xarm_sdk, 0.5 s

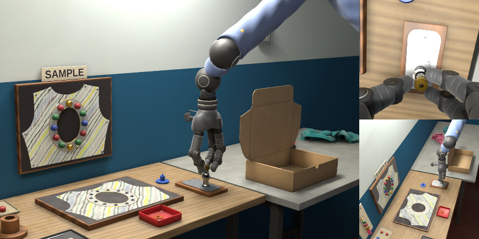R 728 42 83, 0 0 -100, -20 -98 0, 17, tips 0 -21 177, 15 19 178, -15 19 178. Camera 10 1419 526, 50 -84 -19, -86 -51 2
arm.set_servo_cartesian([728.0, 41.6, 83.3, 179.9, 0.1, -11.6])
arm.set_gripper_position(94)
arm.move_thumb(0.0, -20.7, 176.6)
arm.move_index(15.2, 18.6, 177.9)
arm.move_middle(-15.2, 18.6, 178.3)

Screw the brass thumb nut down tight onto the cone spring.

arm.set_servo_cartesian([725.3, 40.3, 84.3, 179.8, 0.2, 49.0])
arm.set_gripper_position(92)
arm.move_thumb(0.0, -20.8, 176.6)
arm.move_index(15.2, 18.7, 177.8)
arm.move_middle(-15.2, 18.7, 178.3)
